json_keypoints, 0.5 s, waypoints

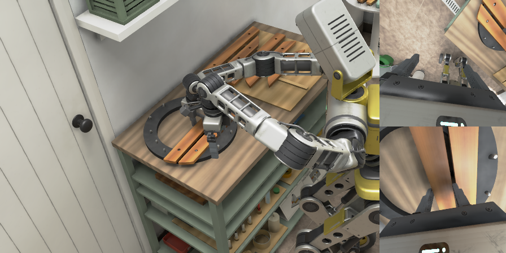R 584 -73 47, 0 0 -100, -92 39 0, 47. L 421 250 303, 0 0 -100, 0 -100 0, 110. Base. Camera 118 1263 1349, 26 -69 -68, -96 -23 -14
{"right": {"points": [583.8, -72.4, 167.2, 614.5, -86.3, 47.2, 552.5, -59.7, 47.2]}, "left": {"points": [420.5, 249.8, 422.9, 420.7, 184.9, 302.8, 420.7, 314.9, 303.0]}, "base": [0.0, 0.0, 0.000]}

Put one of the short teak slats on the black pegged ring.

{"right": {"points": [583.0, -73.3, 164.2, 621.3, -89.3, 44.2, 545.6, -56.8, 44.1]}, "left": {"points": [420.7, 249.7, 423.1, 420.9, 184.9, 303.0, 420.8, 314.9, 303.2]}}
